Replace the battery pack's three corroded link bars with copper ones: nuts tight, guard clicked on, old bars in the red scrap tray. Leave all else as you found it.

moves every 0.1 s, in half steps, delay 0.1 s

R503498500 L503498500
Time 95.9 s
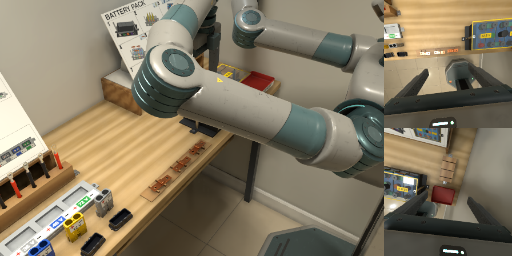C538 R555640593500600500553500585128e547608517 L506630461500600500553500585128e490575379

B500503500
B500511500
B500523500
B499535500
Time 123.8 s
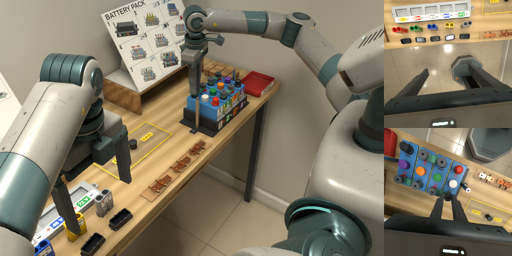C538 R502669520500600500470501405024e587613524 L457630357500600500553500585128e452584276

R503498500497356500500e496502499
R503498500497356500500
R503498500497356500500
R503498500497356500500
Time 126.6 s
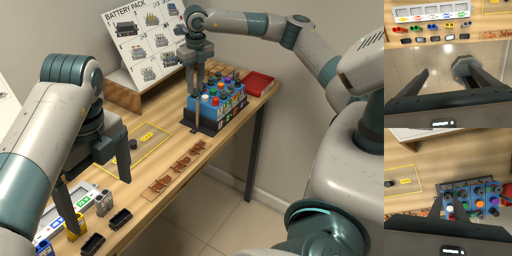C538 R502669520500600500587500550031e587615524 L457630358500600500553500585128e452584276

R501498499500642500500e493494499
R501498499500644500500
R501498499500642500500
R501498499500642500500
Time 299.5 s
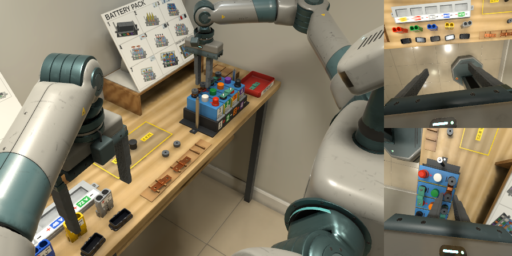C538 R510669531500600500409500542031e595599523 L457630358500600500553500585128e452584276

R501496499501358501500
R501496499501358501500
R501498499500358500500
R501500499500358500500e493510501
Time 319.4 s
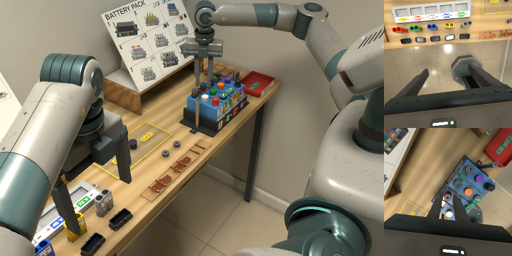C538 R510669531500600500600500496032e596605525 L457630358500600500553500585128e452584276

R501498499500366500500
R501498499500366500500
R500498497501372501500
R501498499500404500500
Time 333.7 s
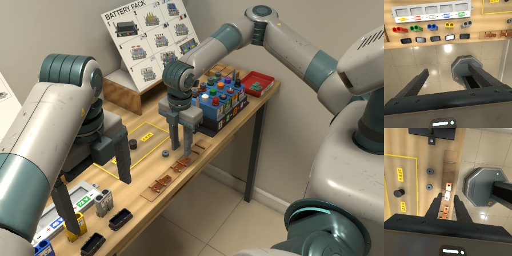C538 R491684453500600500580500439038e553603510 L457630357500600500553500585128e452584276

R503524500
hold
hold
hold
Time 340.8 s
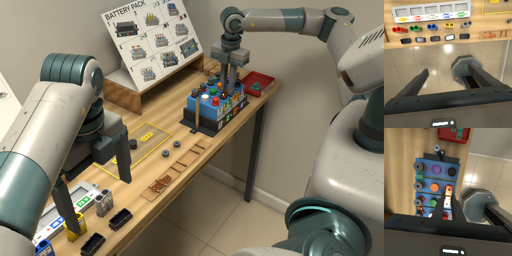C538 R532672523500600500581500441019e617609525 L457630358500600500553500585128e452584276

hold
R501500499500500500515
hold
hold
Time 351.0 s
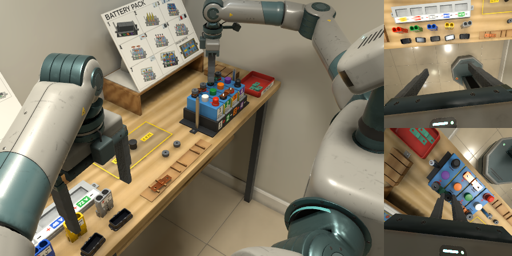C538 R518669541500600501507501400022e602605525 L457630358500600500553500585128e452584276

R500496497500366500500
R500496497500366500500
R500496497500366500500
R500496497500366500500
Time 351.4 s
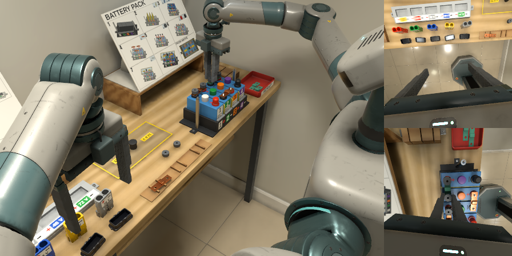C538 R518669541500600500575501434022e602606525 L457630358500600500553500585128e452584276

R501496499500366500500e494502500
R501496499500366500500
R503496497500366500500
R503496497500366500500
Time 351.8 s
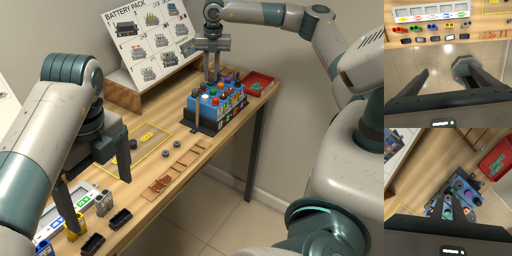C538 R518669541500600500600500506022e602607525 L457630358500600500553500585128e452584276

R503496497500366500500e494502500
R503496497500364500500
R503496497500372500500
R503496497500408500500
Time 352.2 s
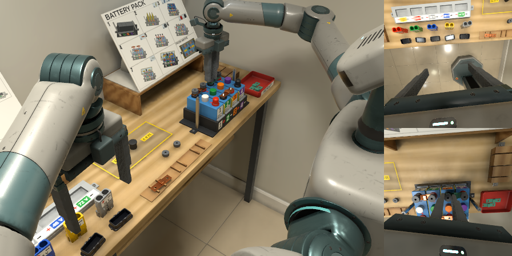C538 R518669541500600500567500574022e602608526 L457630358500600500553500585128e452584276

hold
hold
R503496497500496500500
hold
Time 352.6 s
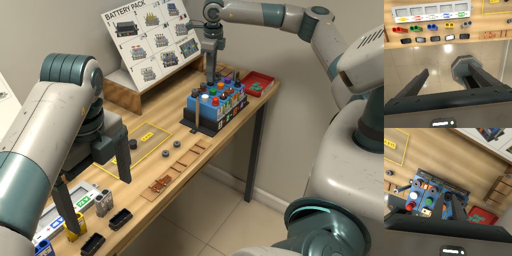C538 R518669541500600500533500594022e602608526 L457630358500600500553500585128e452584276

hold
R503498497500506500510
R501498499500516500509
R501498499500554500500
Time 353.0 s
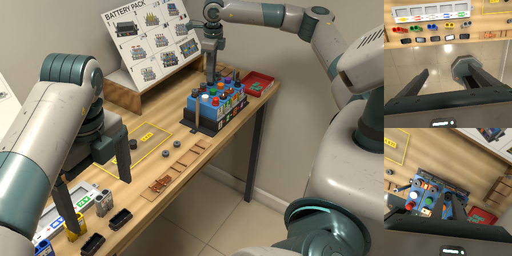C538 R518669541500600500532500595028e602608526 L457630358500600500553500585128e452584276

R501500499500594500500e493492499
R500500497499624499500
R500498497500636500500
R501496499500640500500
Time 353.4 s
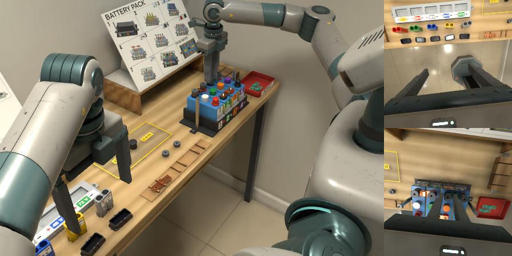C538 R518669541500600500569500572031e602608526 L457630358500600500553500585128e452584276

R501498499500642500500
R501498499500642500500e496492499
R501498499500640500500
R501498499500640500500
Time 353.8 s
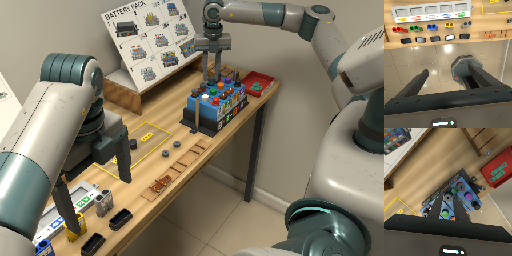C538 R518669541500600500600500499031e602607525 L457630358500600500553500585128e452584276

R501496499500640500500
R501498499500640500500
R501498499500640500500e493490499
R501498499501640499500
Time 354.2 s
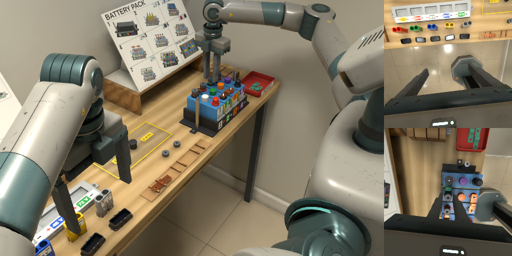C538 R518669541500600500568500427031e602606525 L457630358500600500553500585128e452584276

R501496499501640499500
R503498497500642500500
R503498497500642500500
R501498499500642500500
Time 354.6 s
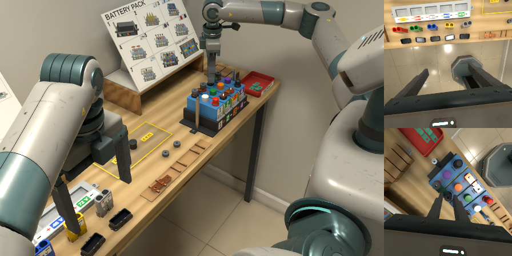C538 R518669541500600500494500400031e602605525 L457630358500600500553500585128e452584276

R501498499501640499500e494488497
R501498499501640499500
R501496499501640499500
R501498499500640500500
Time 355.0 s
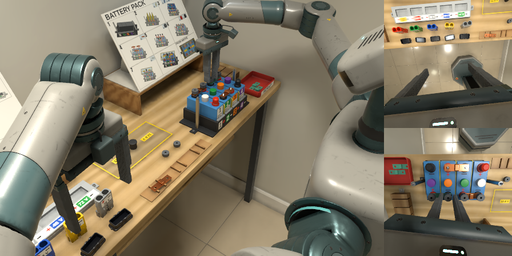C538 R518669541500600500423500436031e602604525 L457630358500600500553500585128e452584276

R501498499500640500500
R501498499501640499500
R501498499501640499500e494488497
R500496497501640499500
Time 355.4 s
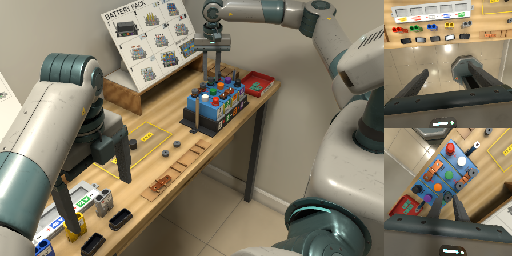C538 R518669541500600499401500512031e602603525 L457630358500600500553500585128e452584276

R500496497501642499500
R501498496500642500500
R501498499500634500500
R501498499500600500500
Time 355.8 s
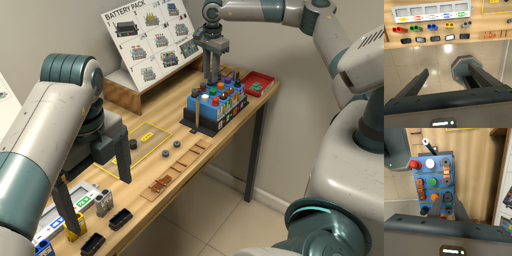C538 R518669541500600500441501581031e601602525 L457630358500600500553500585128e452584276

R501496499500558500469
R501498499500522500500
R501498499500494500500
R501498499500448500500e493496499
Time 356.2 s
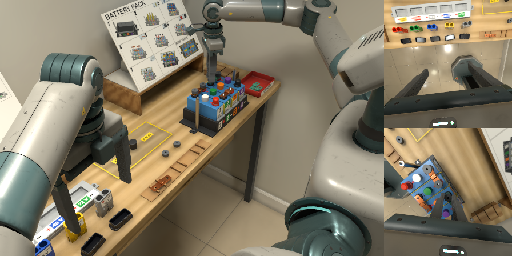C538 R518669541500600499481501598024e602601525 L457630358500600500553500585128e452584276

R501498499500406500500
R501498499500374500500
R501498499500364500500
R501498499500360500500
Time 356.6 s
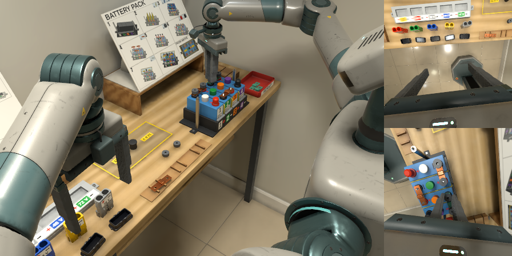C538 R518669541500600500443501582024e601601525 L457630358500600500553500585128e452584276

R501496499499358501500e496508501
R501496499499358501500
R501496499499358501500
R501496499499358501500e497504500
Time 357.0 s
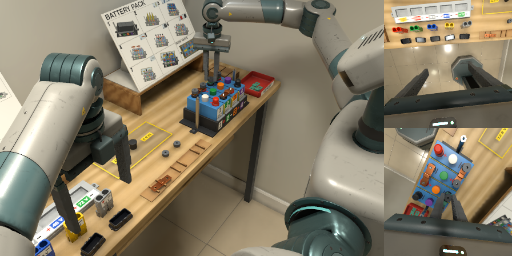C538 R518669541501600500401501514024e601603525 L457630358500600500553500585128e452584276

R501498499499358501500
R501498499500358503500
R501496499500358503500
R501498499500358503500e496506501
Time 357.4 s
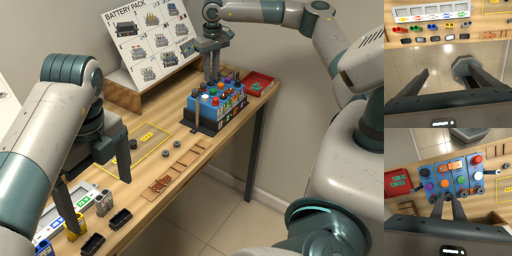C538 R518669541501600500422501437023e601604525 L457630358500600500553500585128e452584276

R501498499499360501500
R501498499499360501500
R501496499499358501500
R501496499499358501500e497502500
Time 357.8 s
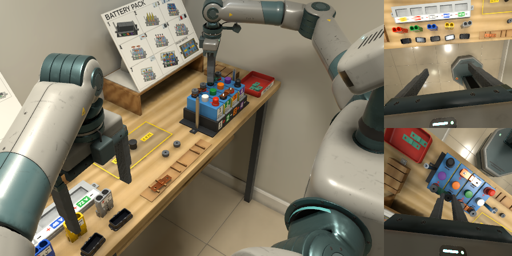C538 R518669541500600501492501400023e602605525 L457630358500600500553500585128e452584276

R501496499499358501500
R501496499497358500500
R501498499499358499500
R501498499499358499500
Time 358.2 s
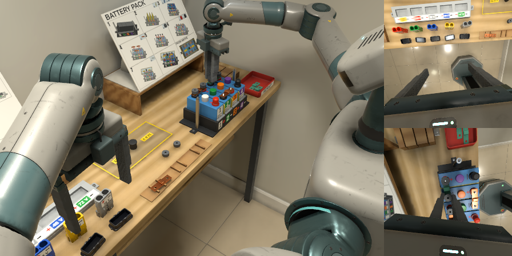C538 R518669541500600501568501426023e602606525 L457630358500600500553500585128e452584276

R500498497500358500500e492504500
R501496499500358500500
R501496499500358500500
R501496499500360500500
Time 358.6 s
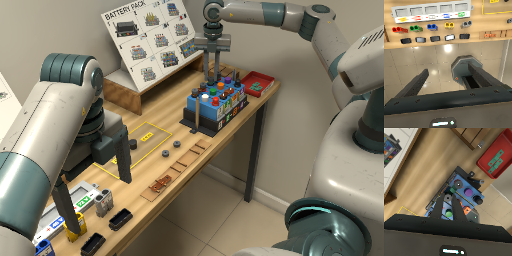C538 R518669541499600500600501500023e602607525 L457630358500600500553500585128e452584276

R501498499500360500500e494502500
R501498499500358500500
R501496499500366500500
R501498499500404500500
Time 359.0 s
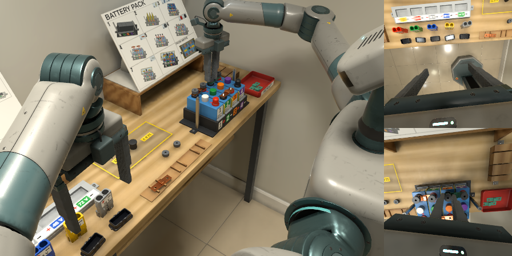C538 R518669541500600500569500572023e602608526 L457630358500600500553500585128e452584276

R501498499500448500500
hold
hold
hold
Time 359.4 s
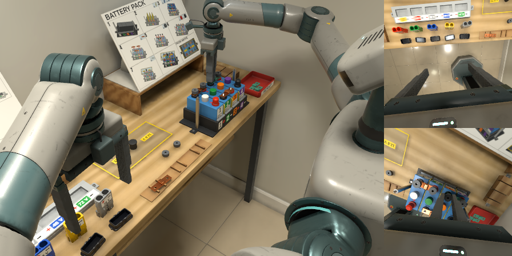C538 R518669541500600500533500594023e602608526 L457630358500600500553500585128e452584276

hold
R501498499500504500510
R501498499500516500508
R501498499500552500500
R503498497500594500500e492494500
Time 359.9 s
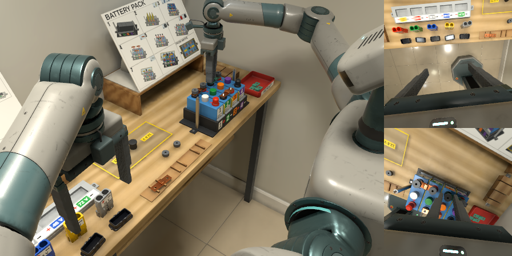C538 R518669541500600500535500594031e602608526 L457630358500600500553500585128e452584276

R503498497500624500500
R503498497500636500500
R500498497500640500500
R500498497500640500500e493492499
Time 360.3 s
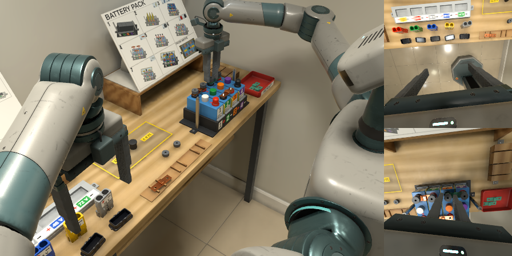C538 R518669541500600500582500557031e602608526 L457630358500600500553500585128e452584276

R500498497500640500500
R501496499500640500500
R501498499500640500500
R501498499500642500500
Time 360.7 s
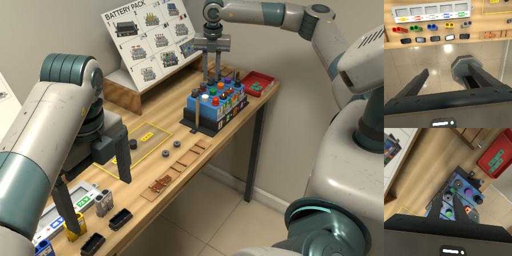C538 R518669541500600500598500479031e602607525 L457630358500600500553500585128e452584276

R501498499500642500500e493492499
R501498499500640500500
R501496499501640499500
R501498499501640499500
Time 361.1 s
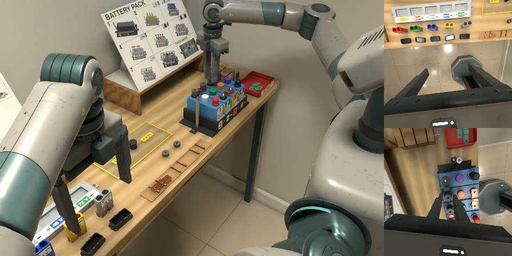C538 R518669541500600500552500414031e602606525 L457630358500600500553500585128e452584276

R501498499500640500500e493490499
R501498499500640500500
R501498499500640500500
R503496497501642499500
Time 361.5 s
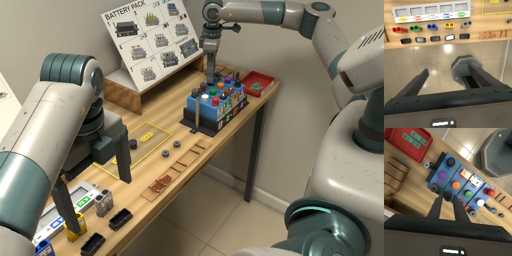C538 R518669541500600500474500404031e602605525 L457630358500600500553500585128e452584276

R503498497501642499500
R501498499501640499500
R501498499500640500500e496492499
R501498499500640500500
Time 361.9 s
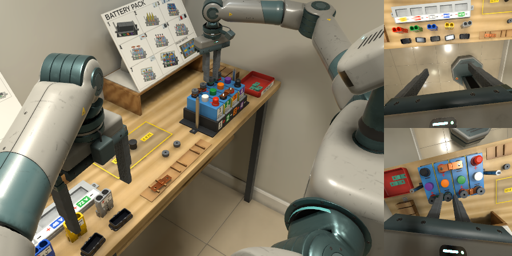C538 R518669541500600500412500453031e602604525 L457630358500600500553500585128e452584276

R501498499501640499500
R501498499501640499500
R501498499501640499500e494490497
R501496499500642500500
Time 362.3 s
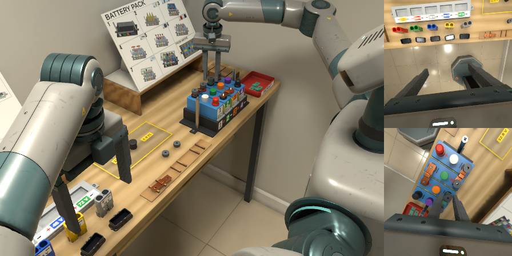C538 R518669541501600500405501532031e601603525 L457630358500600500553500585128e452584276

R500496497500642500500
R503498497501634499500
R501498499501600499500
R501498499500558500469
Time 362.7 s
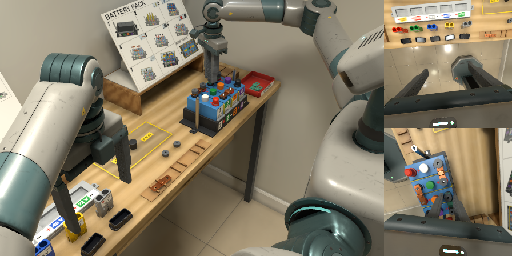C538 R518669541500600499458501591031e602602525 L457630358500600500553500585128e452584276

R500498497500522500500
R501498499500494500500
R501498499500448500500e496496499
R501498499499406501500
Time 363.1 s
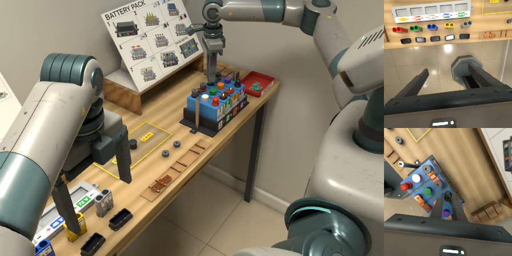C538 R518669541500600500481500598024e602601525 L457630358500600500553500585128e452584276

R501498499499374501500
R501498499500362500500
R501498499499360501500
R501498499499360501500e493506501
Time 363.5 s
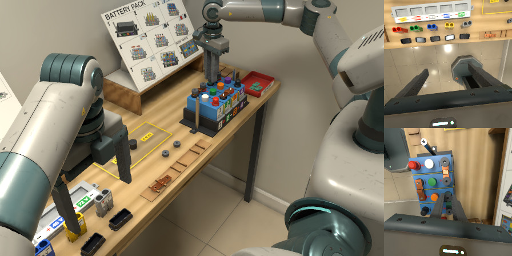C538 R518669541500600500428500569024e602602525 L457630358500600500553500585128e452584276

R501498499499358501500
R501498499500358500500
R501498499500358500500
R501498499499358501500
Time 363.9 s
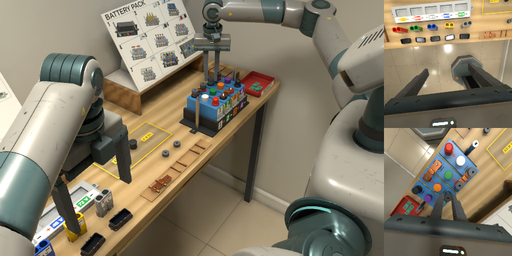C538 R518669541500600500400500494024e602603525 L457630358500600500553500585128e452584276

R501496499499358501500e497504500
R501496499499358501500
R501498499499358501500
R501498499499360501500
